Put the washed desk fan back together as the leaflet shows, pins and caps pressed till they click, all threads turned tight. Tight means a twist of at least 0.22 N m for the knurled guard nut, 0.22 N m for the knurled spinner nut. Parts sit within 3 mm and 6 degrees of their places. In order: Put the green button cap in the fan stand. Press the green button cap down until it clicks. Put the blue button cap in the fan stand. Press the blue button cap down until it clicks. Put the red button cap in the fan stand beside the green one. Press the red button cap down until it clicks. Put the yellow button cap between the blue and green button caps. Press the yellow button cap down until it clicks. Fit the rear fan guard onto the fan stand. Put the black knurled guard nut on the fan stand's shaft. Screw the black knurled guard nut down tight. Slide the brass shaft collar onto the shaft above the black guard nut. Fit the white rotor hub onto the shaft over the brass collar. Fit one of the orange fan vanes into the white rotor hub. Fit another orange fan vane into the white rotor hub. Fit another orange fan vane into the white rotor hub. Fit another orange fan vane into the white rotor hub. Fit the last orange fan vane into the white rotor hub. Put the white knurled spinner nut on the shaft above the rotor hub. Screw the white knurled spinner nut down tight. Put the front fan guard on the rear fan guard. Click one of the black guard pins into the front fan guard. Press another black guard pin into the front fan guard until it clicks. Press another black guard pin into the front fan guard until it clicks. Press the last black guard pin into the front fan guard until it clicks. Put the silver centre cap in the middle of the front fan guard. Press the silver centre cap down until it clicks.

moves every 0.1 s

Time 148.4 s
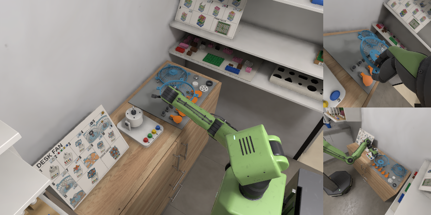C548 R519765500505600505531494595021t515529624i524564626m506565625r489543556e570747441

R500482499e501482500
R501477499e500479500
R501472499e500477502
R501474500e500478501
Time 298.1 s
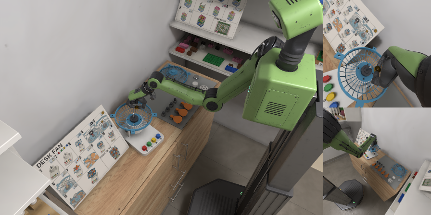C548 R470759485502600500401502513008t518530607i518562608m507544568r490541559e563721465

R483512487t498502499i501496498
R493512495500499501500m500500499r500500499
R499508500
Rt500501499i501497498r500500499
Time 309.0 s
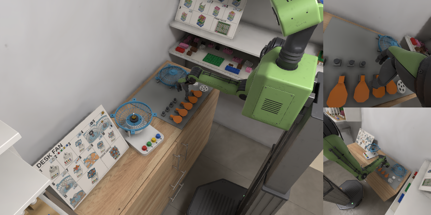C548 R541787544506599489458512590067t516506624i523588625m506588625r490540566e611729489

R555509537504520500500
R555506538505519500500
R554503537505518501500
R551501535506517501500
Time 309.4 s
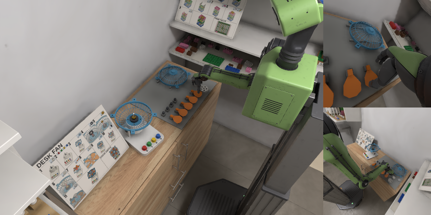C548 R561790558503600494481507598067t516506624i523588625m506588625r490540566e627725497

R545501531505514502500
R532504523504508501500
R519506513503502501500
R508504506
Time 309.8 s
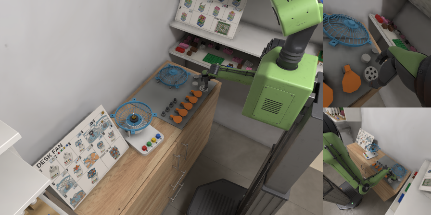C548 R576792568500600500494500600067t515506624i523588625m506588625r490540566e635722501

hold
hold
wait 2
R500504500500498500500
R500509500500497500500
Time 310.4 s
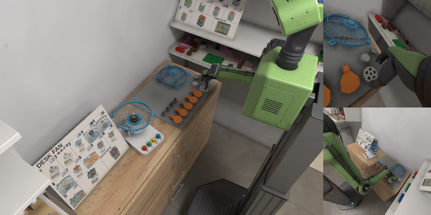C548 R576792569500600500493500600067t516506624i523588625m506588625r490540566e635721501

R500514500500495500500
R500515500500495500500
R500515500500495500500
R499513500500495500500
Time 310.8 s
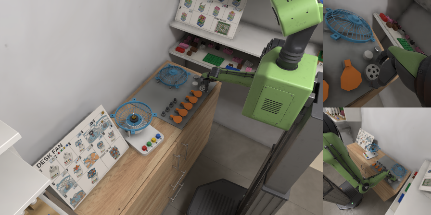C548 R576799569500600500486500599067t516506624i523588625m506588625r490540566e633723500

R499511500500496500500
R500509500500497500500
R501506499
hold
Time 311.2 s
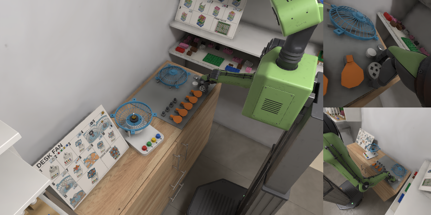C548 R576803569500600500481500598067t516506624i523588625m506588625r490540566e631723499

R500500500
hold
Rt499504500i500496500m500496500
Rt499505500i500495500m500495500
Rt500505500i500495500m500495500
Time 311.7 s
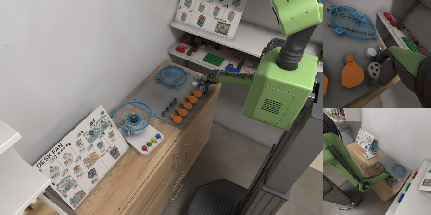C548 R576803569500600500481500598063t515508624i523586625m506586625r490540566e631723499

Rt500505500i500495500m500495500
Rt500504500i500495500m500495500
Rt500499500i500499500m500495500
Rt500502500m500499500
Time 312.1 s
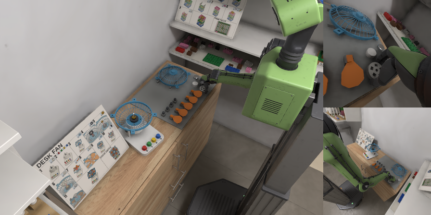C548 R576803569500600500481500598054t515511624i524581626m506580625r490540566e631723499

Rt501508500i500497500m500498500r500500499
Rt501515499i500494500m500496499r500500497
Rt501516498i500493499m500494498
R500499500t501515498i499492499m500492498r500500497
R500494499500502500500i499491499r500500497
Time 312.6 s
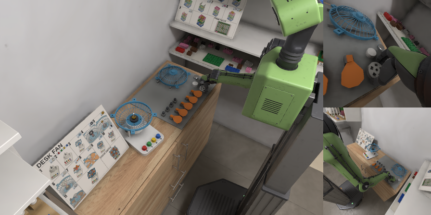C548 R576803569500600500481500598052t515513624i524581625m506580625r490540563e631723499

R501487498500504500500
R503480494500505500500r500500497
R504473489500506500500
R502464480500508500500t501515498r500501497
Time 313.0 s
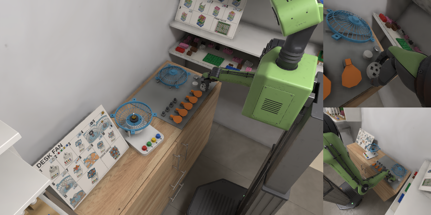C548 R577796567500600500487500599052t515513624i524580625m506579625r490540560e637722500

R499456472499508500500
R494455465
R489457460499500499500r500501498
R483460457498493499500
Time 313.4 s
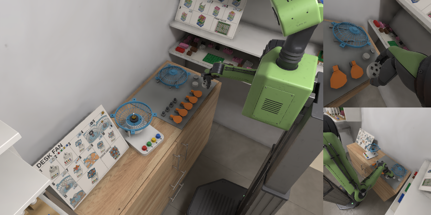C548 R576778555500600500495500600052t515513624i524580625m506579625r490541557e645720499

R479463456499488500500
R478465455499484500500
R479465456499482500500
R482466459500482500500
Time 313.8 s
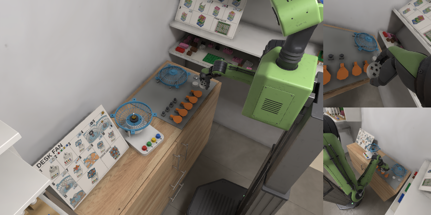C548 R568762537500600499477501597052t515513624i524580625m506579625r490542556e646722494

R487469464501484500500
R492477474501489500500
R496486484500494501500
R498494492500497501500
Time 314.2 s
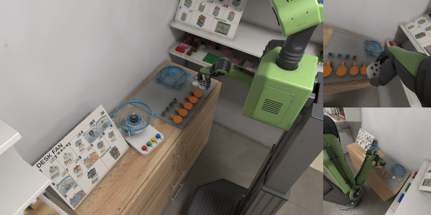C548 R563750524500600500458500591052t515513624i524580625m506579625r490542556e644724490

hold
R499500499
R499500500
hold
B500500503
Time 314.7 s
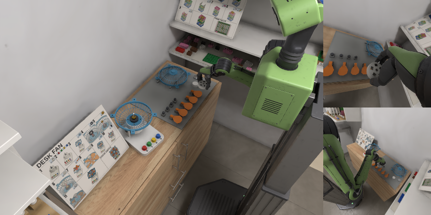C548 R563750523499600500457500590052t515513624i524580625m506579625r490542556e644724489

B500500509
B500500516
B500500523
B500500529
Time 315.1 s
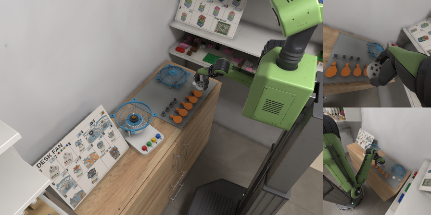C548 R559750521499600500454500589052t515513624i524580625m506579625r490542556e641724491

R499500499 B500500536
B500500541
B500500547
B500500552
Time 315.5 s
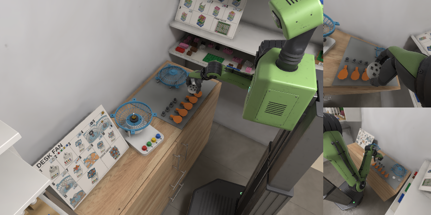C548 R546750514499600500443500582052t515513624i524580625m506579625r490542556e631725493

B500500557
B500500563
B500500567
B500500571
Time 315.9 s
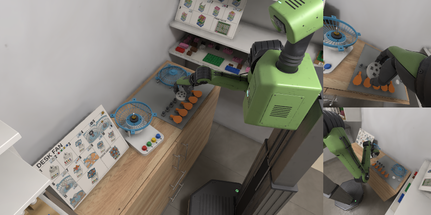C548 R531750502499600500431500573052t515513624i524580625m506579625r490542556e617725495

R499499499 B500500574
B500500578
B500500581
B500500584
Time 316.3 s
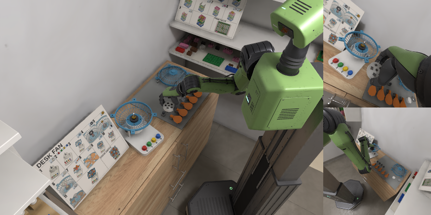C548 R511749479500600499415500553052t515513624i524580625m506579625r490542556e598725494

B500500585
B500500586
B500500588
B500500588
